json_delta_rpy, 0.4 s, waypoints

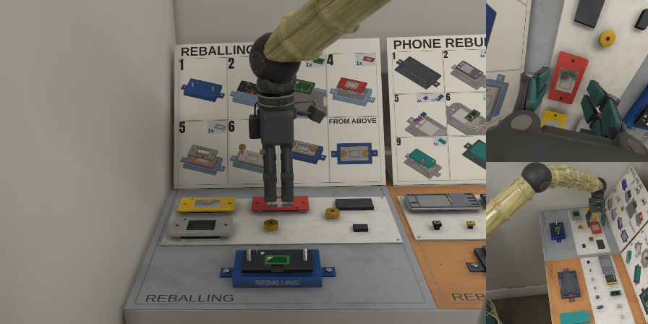R 884 44 47, 0 -1 -100, -97 24 0, 68. Camera -69 269 487, 91 -15 -37, -18 -98 -4

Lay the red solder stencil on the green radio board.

{"arm": {"position": {"x": 1.6, "y": -1.4, "z": -24.4}, "rotation": {"roll": 0.0, "pitch": -0.1, "yaw": 0.2}, "grip": 0.56}}
